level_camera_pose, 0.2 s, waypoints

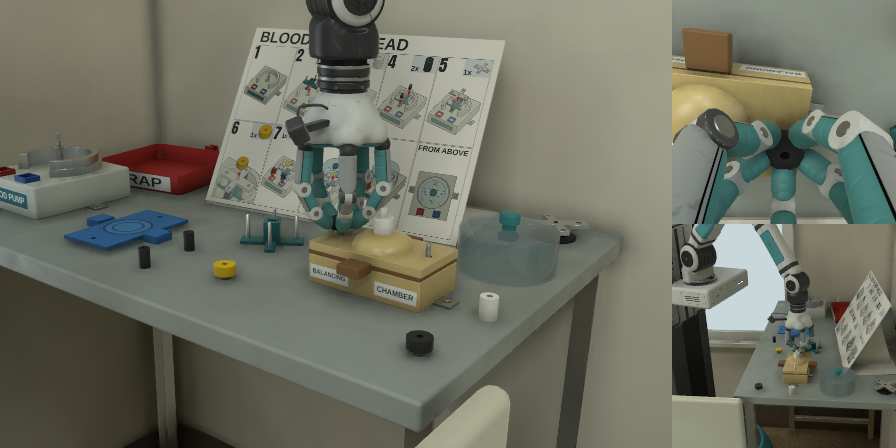R 11 263 858, 1 100 0, -11 0 99, 19, tips 0 -17 146, 17 -5 146, 9 16 146, -10 14 145, -16 -6 145. Base. Camera 337, 1 30 95, 100 -2 0
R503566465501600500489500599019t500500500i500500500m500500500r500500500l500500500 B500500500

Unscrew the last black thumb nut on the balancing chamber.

R503566465501600500446500584004t500519488i473508482m486472479r516479482l524513482
